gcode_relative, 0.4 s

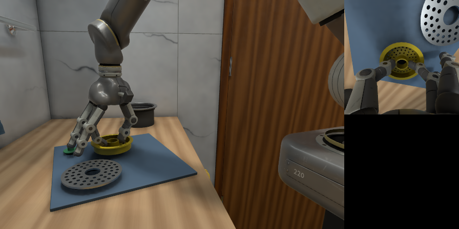R 412 -428 50, 2 -5 -100, 95 31 0, 30, tips 0 -27 176, 30 103 173, 0 26 178, -30 102 174. Base. Camera 463 189 262, -34 -91 -23, -94 35 0

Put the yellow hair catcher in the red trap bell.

G91 G1 X-9.5 Y-19.1 Z65.8 A0.0 B0.0 C0.0 S15.2
M100 (index) 0.0 -6.5 2.5
M100 (ring) 0.0 0.1 -0.8
